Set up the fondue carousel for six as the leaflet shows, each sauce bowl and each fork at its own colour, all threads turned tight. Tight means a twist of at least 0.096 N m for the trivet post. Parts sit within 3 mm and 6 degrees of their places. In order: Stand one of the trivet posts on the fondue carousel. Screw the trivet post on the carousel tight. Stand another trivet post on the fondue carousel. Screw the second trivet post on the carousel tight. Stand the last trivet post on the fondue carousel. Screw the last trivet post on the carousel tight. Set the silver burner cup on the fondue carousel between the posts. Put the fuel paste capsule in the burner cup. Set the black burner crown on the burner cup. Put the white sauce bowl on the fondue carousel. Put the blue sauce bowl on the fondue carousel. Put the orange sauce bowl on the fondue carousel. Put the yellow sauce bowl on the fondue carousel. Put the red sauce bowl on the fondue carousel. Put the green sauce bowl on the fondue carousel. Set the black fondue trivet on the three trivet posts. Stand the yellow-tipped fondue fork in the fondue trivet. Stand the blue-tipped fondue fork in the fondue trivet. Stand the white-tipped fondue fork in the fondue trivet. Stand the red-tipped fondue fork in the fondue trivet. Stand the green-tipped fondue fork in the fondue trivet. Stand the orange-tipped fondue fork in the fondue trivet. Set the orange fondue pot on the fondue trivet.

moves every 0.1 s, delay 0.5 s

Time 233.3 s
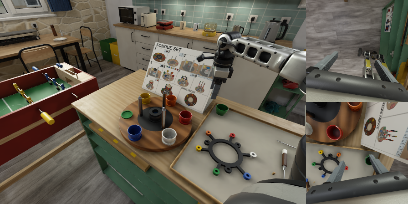C538 R572591385500600500524500597073e595537317 L391557243500600500583500557110e384524174 E466537

R502511501
R500504500
hold
hold
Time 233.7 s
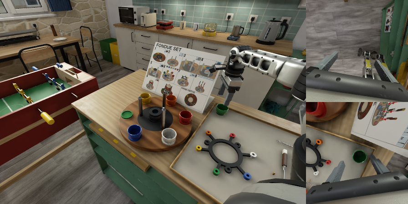C538 R587605391500600499508501600076e592541320 L391557243500600500583500557110e384524174 E466537

hold
hold
hold
R500508500
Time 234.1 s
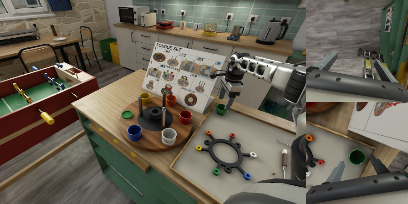C538 R588609391500600499506501600076e591542321 L391557243500600500582500557110e384524174 E466537

R500515500
R500519500
R501519500
R500516500
R500511500
R500506500
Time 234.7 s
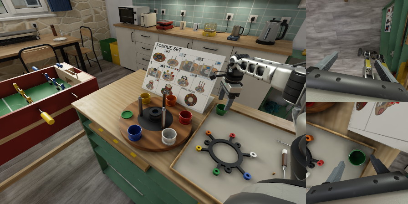C538 R588612391500600499507501600076e590543321 L391557243500600500583500557110e384524174 E466537

hold
hold
R500499500501500500460
R500499500501500500460
